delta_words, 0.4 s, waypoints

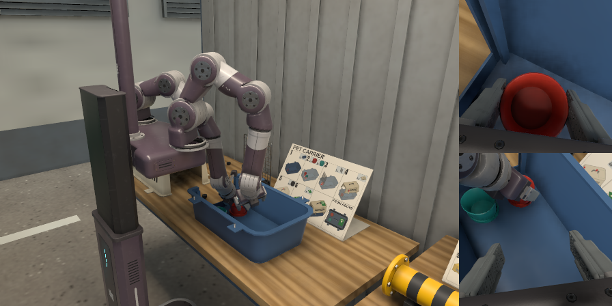R 77 622 1193, 5 71 71, 93 -29 22, 88. L 41 741 1397, 37 76 53, 82 1 -58, 77. Base. Camera 780, 0 33 94, 100 0 0

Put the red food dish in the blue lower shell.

R up 10 tipaway 0 L down 1 tipaway 0 open 11 B500500500
